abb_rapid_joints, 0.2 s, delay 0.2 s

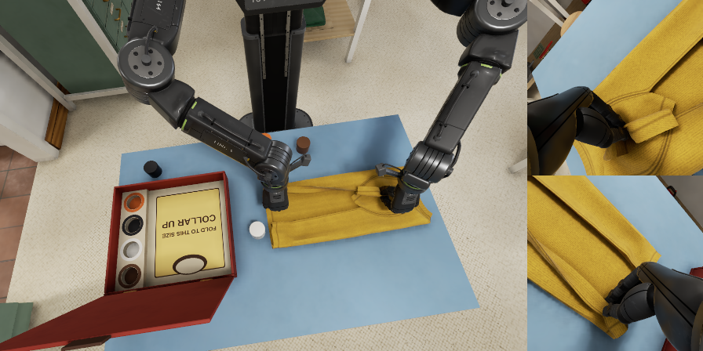R joints 78 21 -110 79 74 -60 65, 513 -66 826, -47 -1 -88, 88 2 -47, 0, tips 13 30 105, 18 42 105, 5 44 106, -11 39 102, -23 40 92. L joints 80 35 -111 71 84 -55 42, 560 219 834, -47 0 -88, -88 -2 47, 0, tips 14 -31 105, 18 -43 106, 7 -42 106, -11 -38 102, -23 -40 92. Torso joints 770. Base. Camera 761 -108 1529, -40 1 -91, 12 99 -4
T_ROB_R: MoveAbsJ [78.3,20.9,-110.2,78.9,74.0,-59.9,64.7], vmax, fine, tool0;
T_ROB_R: g_MoveTo 0.2;
T_ROB_R: Set_thumb [12.8,30.3,105.3];
T_ROB_R: Set_index [18.0,42.3,105.4];
T_ROB_R: Set_middle [4.5,43.8,105.8];
T_ROB_R: Set_ring [-10.6,38.8,102.5];
T_ROB_R: Set_little [-23.5,39.6,91.8];
T_ROB_L: MoveAbsJ [80.3,34.7,-111.4,70.9,83.8,-55.4,42.1], vmax, fine, tool0;
T_ROB_L: g_MoveTo 0.0;
T_ROB_L: Set_thumb [13.6,-30.8,105.2];
T_ROB_L: Set_index [18.3,-43.1,105.8];
T_ROB_L: Set_middle [6.9,-41.9,105.5];
T_ROB_L: Set_ring [-10.6,-38.5,102.4];
T_ROB_L: Set_little [-22.8,-40.2,92.0];
Set_torso [769.8];
Set_base [0.0,0.0,0.0];

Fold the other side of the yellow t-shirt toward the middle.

T_ROB_R: MoveAbsJ [78.7,22.0,-111.1,82.3,68.3,-58.1,69.8], vmax, fine, tool0;
T_ROB_R: g_MoveTo 31.3;
T_ROB_R: Set_thumb [12.2,15.2,104.4];
T_ROB_R: Set_index [17.8,62.2,105.4];
T_ROB_R: Set_middle [3.4,60.5,105.1];
T_ROB_R: Set_ring [-10.4,61.5,102.2];
T_ROB_R: Set_little [-23.6,62.8,91.8];
T_ROB_L: MoveAbsJ [80.8,36.5,-112.1,74.8,78.6,-52.0,46.8], vmax, fine, tool0;
T_ROB_L: g_MoveTo 33.3;
T_ROB_L: Set_thumb [12.3,-15.2,104.4];
T_ROB_L: Set_index [17.4,-62.7,105.1];
T_ROB_L: Set_middle [2.7,-62.6,105.1];
T_ROB_L: Set_ring [-10.9,-60.9,102.1];
T_ROB_L: Set_little [-23.4,-62.4,91.8];
